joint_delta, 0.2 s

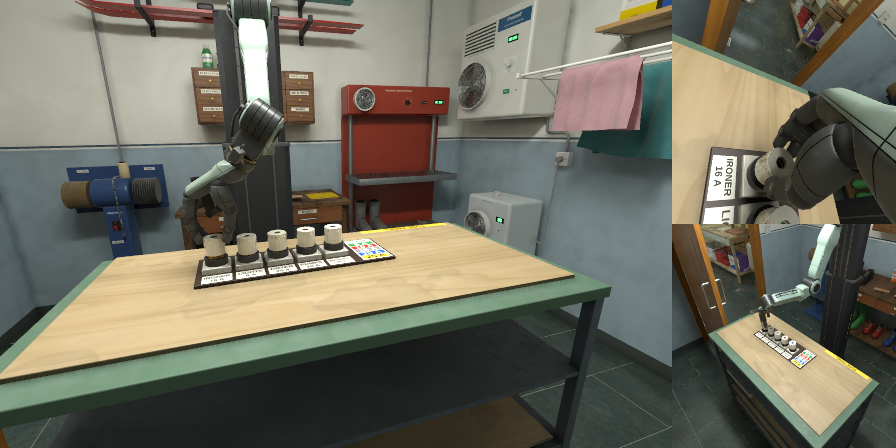R joints 6 17 82 -36 -111 103, 534 -165 97, 0 0 -100, -47 -88 0, 36, tips 20 27 149, 31 82 150, 8 83 150, -14 51 67. Torso joints 835. Base. Camera 1236 -121 300, -91 31 -27, 32 95 -2

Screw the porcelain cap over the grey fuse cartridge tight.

R497479529491531444502t500498500i500502500m500502500r500500500 B500500500
